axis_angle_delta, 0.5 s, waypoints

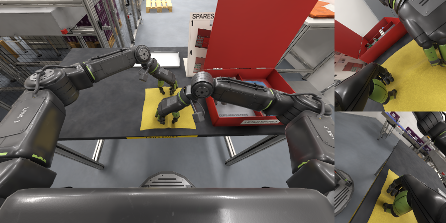R 359 -3 16, 0 0 -100, 1 100 0, 27, tips 15 23 125, 21 65 125, 4 65 125, -13 64 122, -28 66 109. L 530 -2 15, 0 -1 -100, 0 100 -1, 22, tips 15 -28 124, 21 -65 126, 4 -65 126, -13 -64 122, -28 -67 110. Base. Head 0 55. Camera 94 -1 470, 57 0 -82, 0 -100 0

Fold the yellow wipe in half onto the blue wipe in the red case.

right position: 0.0 0.1 -0.3; rotation: 0.03 0.99 0.14 0.2; gripper: 0.0; thumb: 0.3 3.2 -1.0; index: -0.1 -1.4 -0.5; middle: 0.0 -0.7 -0.3; ring: 0.0 -0.4 0.0; little: 0.0 -0.4 0.0
left position: 0.1 0.2 -0.2; rotation: 0.81 0.58 0.13 0.1; gripper: 0.0; thumb: 0.2 -2.6 -0.9; index: -0.1 1.5 -0.5; middle: 0.1 0.8 -0.3; ring: 0.0 0.6 0.0; little: 0.0 0.7 0.0
base: 0.0 0.0 0.0
head: 0.1 -0.1
